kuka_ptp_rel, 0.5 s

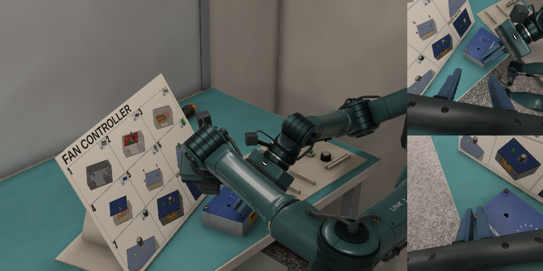R joints 55 4 -68 98 -143 68 24, 457 167 922, 40 59 -70, 83 -56 -1, 8. L joints 100 75 -91 103 -58 69 -46, 463 276 1047, 20 -60 -77, -95 -32 0, 50. Torso joints 373. Base. Camera -11 1272 1783, 39 -78 -49, -90 -44 -2

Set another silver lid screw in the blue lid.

R: PTP_REL {A1 -0.53, A2 -0.04, A3 -0.41, A4 -0.41, A5 -0.54, A6 -0.69, A7 -0.04}
R: GRIP(0.0)
